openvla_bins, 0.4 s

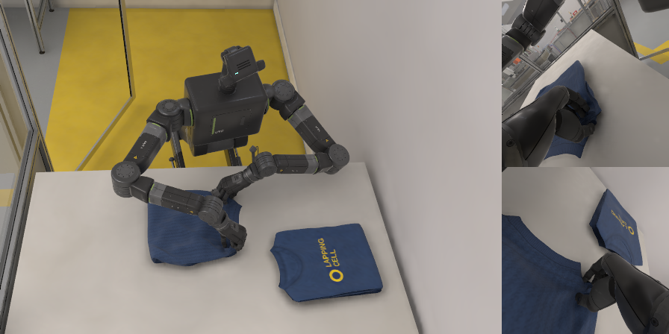R -69 279 1927, -20 71 68, 98 12 17, 12, tips 14 24 125, 16 59 125, 6 43 74, -10 40 66, -21 39 59. L -92 111 2065, -22 67 71, 95 -1 30, 23, tips 15 -29 125, 20 -70 126, 4 -64 126, -12 -60 122, -27 -61 109. Base. Camera 2465, 8 -65 -76

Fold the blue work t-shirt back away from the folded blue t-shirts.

128 128 127 128 128 128 0 128 127 128 129 123 129 128 128 128 128 128 128 128 128 128 128 128 128 128 128 128 38 128 124 128 128 128 128 128 125 128 128 133 128 128 133 128 128 128 128
